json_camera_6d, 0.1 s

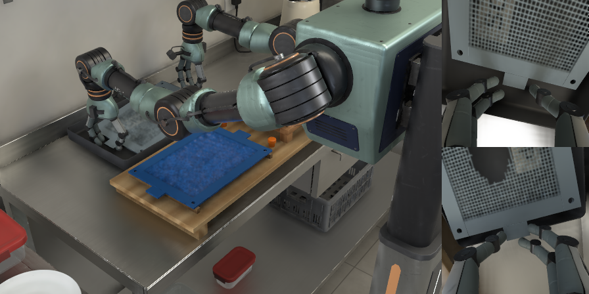R -88 -185 1649, -4 85 53, -61 -44 66, 25, tips 0 -23 145, 12 28 147, -12 12 143. L -301 -13 1460, 3 80 60, 88 27 -40, 46, tips 0 32 145, 12 -35 147, -12 -26 145. Base. Camera 1715, -1 -83 -55
{"right": {"position": [-0.088, -0.185, 1.649], "rotation": [-0.793, 0.293, -0.534, -0.608, -0.438, 0.662], "gripper": 0.025, "thumb": [0.000, -0.023, 0.145], "index": [0.012, 0.028, 0.147], "middle": [-0.012, 0.012, 0.143]}, "left": {"position": [-0.301, -0.013, 1.460], "rotation": [0.476, -0.535, 0.698, 0.879, 0.266, -0.396], "gripper": 0.046, "thumb": [0.000, 0.032, 0.145], "index": [0.012, -0.035, 0.147], "middle": [-0.012, -0.026, 0.145]}, "base": [0.000, 0.000, 0.000]}

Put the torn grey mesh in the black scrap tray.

{"right": {"position": [-0.089, -0.183, 1.648], "rotation": [-0.793, 0.293, -0.535, -0.608, -0.438, 0.662], "gripper": 0.011, "thumb": [0.000, -0.011, 0.141], "index": [0.012, 0.008, 0.141], "middle": [-0.012, 0.012, 0.144]}, "left": {"position": [-0.298, -0.024, 1.451], "rotation": [0.476, -0.535, 0.698, 0.879, 0.266, -0.396], "gripper": 0.051, "thumb": [0.000, 0.034, 0.145], "index": [0.012, -0.034, 0.146], "middle": [-0.012, -0.033, 0.146]}, "base": [0.000, 0.000, 0.000]}
